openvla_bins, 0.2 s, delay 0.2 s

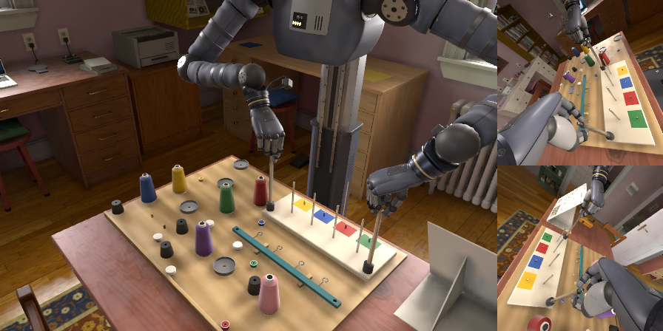R 66 -28 1055, 0 85 52, 41 48 -78, 7, tips 15 31 124, 15 63 125, 7 43 73, -10 40 65, -22 40 58. L 294 100 842, 1 85 52, 94 17 -30, 4, tips 16 -33 123, 16 -60 126, 7 -44 64, -10 -41 58, -22 -40 53. Base. Camera 746, -1 -85 -52

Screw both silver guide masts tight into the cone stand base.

128 128 128 128 66 90 18 128 128 128 128 128 128 128 128 128 128 128 128 128 128 128 128 128 128 128 67 91 15 128 128 128 128 128 128 128 128 129 128 128 129 128 128 129 128 128 128
